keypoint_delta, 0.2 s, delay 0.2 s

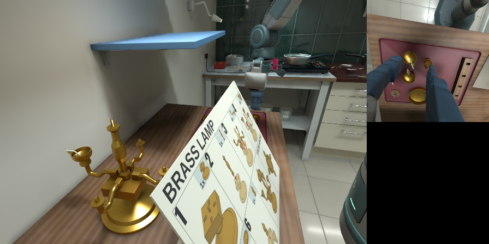R 265 305 713, -4 100 -3, -48 -4 -88, 56. Base. Camera 412, -2 45 89, 100 5 0

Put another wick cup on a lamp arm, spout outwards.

R511531519501496512517503504 B500500500
